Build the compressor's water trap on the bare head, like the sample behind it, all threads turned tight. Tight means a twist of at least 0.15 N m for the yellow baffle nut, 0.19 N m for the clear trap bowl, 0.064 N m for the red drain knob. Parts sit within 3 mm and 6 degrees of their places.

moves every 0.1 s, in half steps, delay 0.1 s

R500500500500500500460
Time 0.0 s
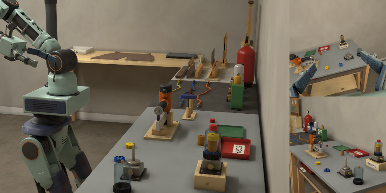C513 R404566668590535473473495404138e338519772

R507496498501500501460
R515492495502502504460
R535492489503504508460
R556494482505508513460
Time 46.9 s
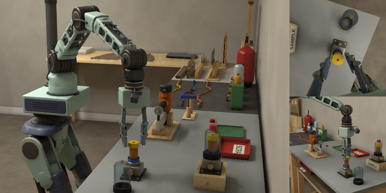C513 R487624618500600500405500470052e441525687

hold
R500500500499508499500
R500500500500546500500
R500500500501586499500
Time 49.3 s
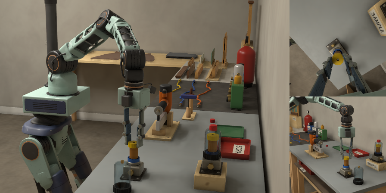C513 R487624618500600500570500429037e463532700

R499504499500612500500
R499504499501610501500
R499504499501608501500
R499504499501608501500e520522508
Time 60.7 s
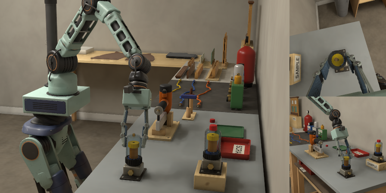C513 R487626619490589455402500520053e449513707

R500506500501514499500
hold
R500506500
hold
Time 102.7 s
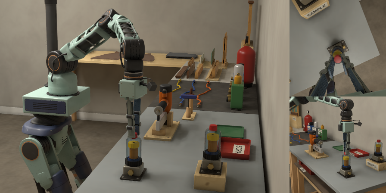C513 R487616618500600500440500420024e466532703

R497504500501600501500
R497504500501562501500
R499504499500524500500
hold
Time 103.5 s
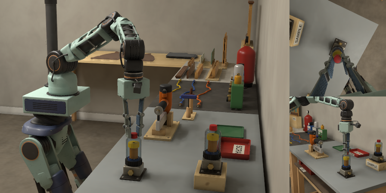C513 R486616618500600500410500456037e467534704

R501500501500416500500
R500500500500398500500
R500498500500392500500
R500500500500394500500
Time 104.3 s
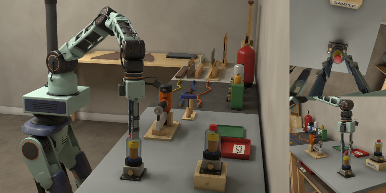C513 R486616618500600500538500408040e461528701

R500500500500392500500e487492493
R500500500500392500500
R500500500500394500500
R500500500500394500500
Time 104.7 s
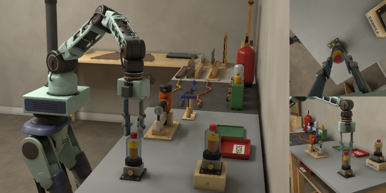C513 R486616618500600500593500463040e457526699

R500498500499392501500
R501498499499394499500
R500500500500394500500
R500500500500394500500
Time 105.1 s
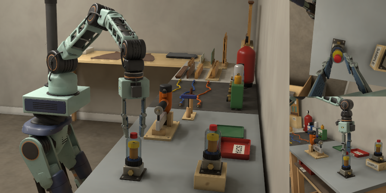C513 R486616618500600500591500541040e453524697

R501500501500392500500
R499500499499396501500
R499500499499394501500
R500500500500392500500
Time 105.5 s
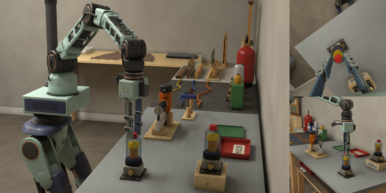C513 R486616618500600500543500590040e450523695

R500500500500394500500
R500500500500394500500
R501500501500394500500
R500500500499394499500
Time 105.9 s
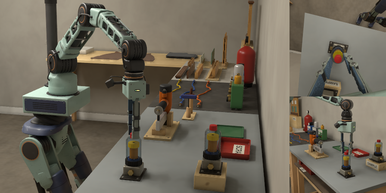C513 R487616618500600500456500590040e444523692

R500500500499394499500
R500498500500394500500
R500498500500400500500
R500500500500438500500
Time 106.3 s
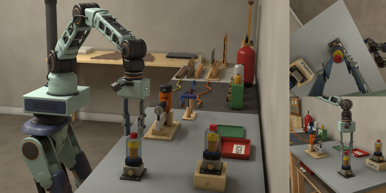C513 R487616618500600500405500532040e440522689

R500500500500478500500
hold
hold
R500502500500500500479
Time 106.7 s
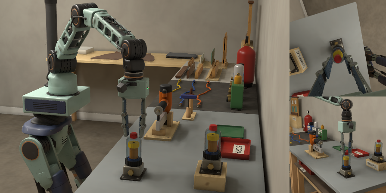C513 R487616618500600500403500523040e439523689

hold
hold
R500500500500508500500
R500500500500546500500e514498511
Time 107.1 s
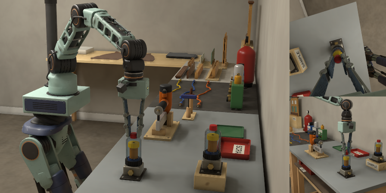C513 R487616618500600500403500525024e439523689

R500500500500586500500
R500500500500604500494
R500500500500606500500
R500500500500606500500
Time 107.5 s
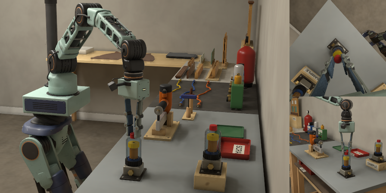C513 R486616618500600500434500575025e443522691

R500500500500608500500
R499500499501610499500
R501502499501608499500
R501502499500606500500
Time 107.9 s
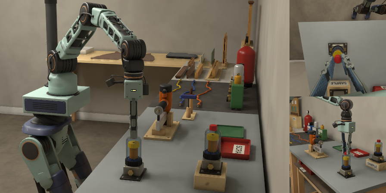C513 R486616618500600500509500600024e447522694

R501502499500606500500
R499502499500608500500
R499502499500606500500
R500502497500608500500
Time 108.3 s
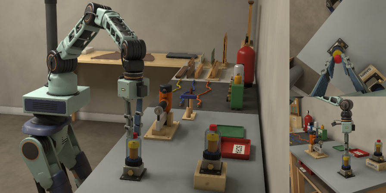C513 R487616618500600500578500563025e451523696

R499502499501606501500
R499502501501608499500
R499502499500606500500
R499502499500608500500e526514514
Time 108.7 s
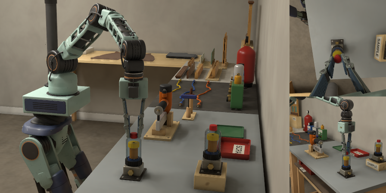C513 R487617618500600500598499478025e456525698

R500502500501608501500
R500500500500608500500
R500500500500608500500
R500502500500606500500
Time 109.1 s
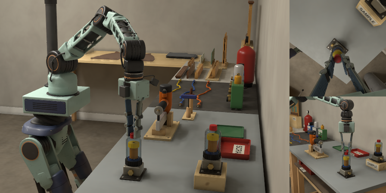C513 R486617618500600500561500420024e460528700

R500502500500608500500
R500502500501608499500
R501502499501606499500
R501502499500608500500
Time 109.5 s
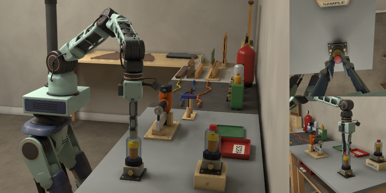C513 R486617618500600500475500403025e464531702

R500502500500606500500
R499500499500606500500
R499500499500600500500e520518508
R499500499500564500500
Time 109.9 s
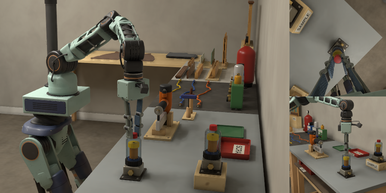C513 R487617618501600500414501449025e467534704

R499502499499522501500
hold
hold
R499502499501500501516
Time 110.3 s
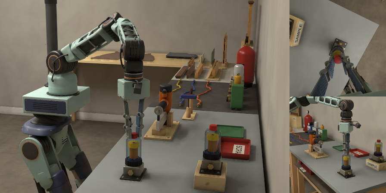C513 R487617618500600499410500457024e468535704

R499500499501492501500
R499500499500456500500
R501500501500416500500
R501500501499398501500
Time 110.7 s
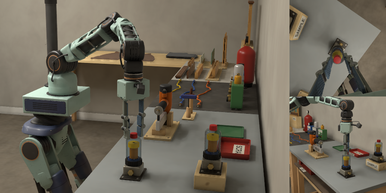C513 R486617618500600500428500431040e467534703

R503498500499394499500
R500500500500396500500
R499500499500394500500
R500500500500394500500
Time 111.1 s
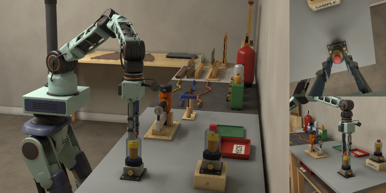C513 R487617618500600500500500400040e463530701

R500498500499394499500
R500498500499394499500e487488496
R499500501499396501500
R501500501499392501500
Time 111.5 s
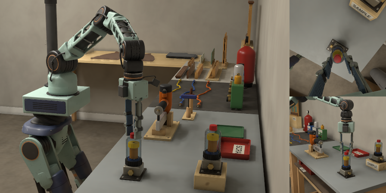C513 R486617618500600500571500430040e460527700

R500498500500394500500
R499500499500394500500
R500500500500394500500
R501500501500394500500
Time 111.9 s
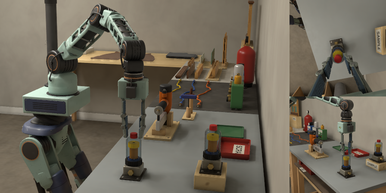C513 R486617618500600500600500503040e455525698

R500500500500394500500
R500500500499394501500
R501498499499396501500
R500498500500396500500
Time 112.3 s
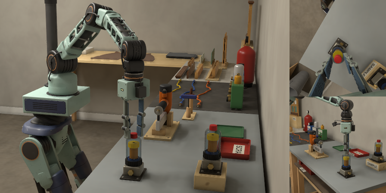C513 R487617618500600500567501574040e451524696

R500500500500394500500
R500500500500394500500
R500500500500396500500
R499500499500394500500
